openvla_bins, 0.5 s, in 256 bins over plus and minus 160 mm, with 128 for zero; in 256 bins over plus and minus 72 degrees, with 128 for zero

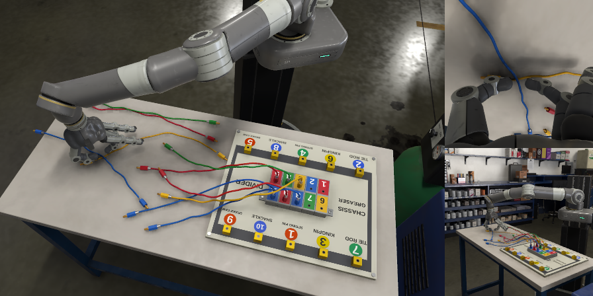R -389 21 1080, 9 52 85, 87 -46 19, 22, tips 0 -24 158, 30 124 158, 0 22 160, -30 125 156. Base. Camera 919, 0 -56 -83

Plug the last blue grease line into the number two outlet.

152 136 93 127 121 120 38 128 128 128 128 128 128 128 128 128 128 128 128 128 128 128
